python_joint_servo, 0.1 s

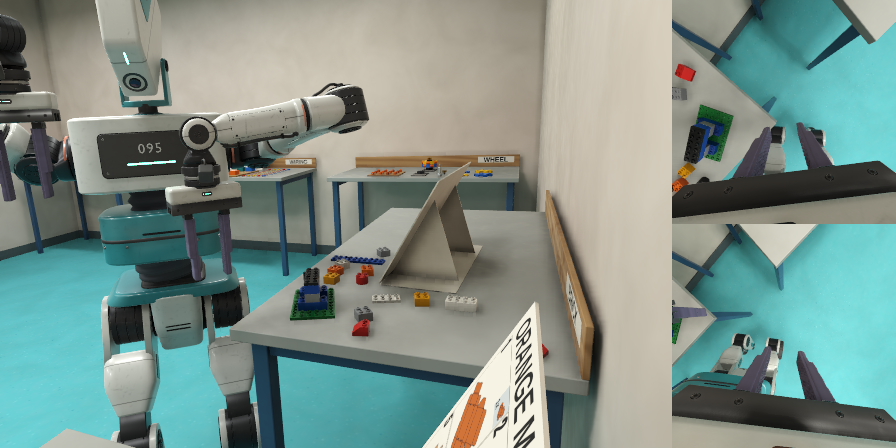R joints 146 47 -110 117 -47 94 -115, 319 -190 312, 0 0 -100, 0 -100 0, 48. L joints 107 34 -99 122 -78 83 99, 350 101 138, 0 0 -100, 23 -97 0, 48. Torso joints 329. Base. Camera 1230 104 411, -94 27 -22, 28 96 -5
right.servo_j([2.542, 0.818, -1.917, 2.050, -0.826, 1.646, -1.999])
right.gripper.move(0.048)
left.servo_j([1.872, 0.594, -1.736, 2.122, -1.355, 1.443, 1.726])
left.gripper.move(0.048)
torso.move(0.329)
base.move(0.000, 0.000, 0.000)

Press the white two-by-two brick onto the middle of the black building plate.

right.servo_j([2.543, 0.819, -1.916, 2.052, -0.827, 1.644, -1.998])
left.servo_j([1.873, 0.593, -1.736, 2.122, -1.355, 1.444, 1.727])
base.move(0.000, 0.000, 0.127)
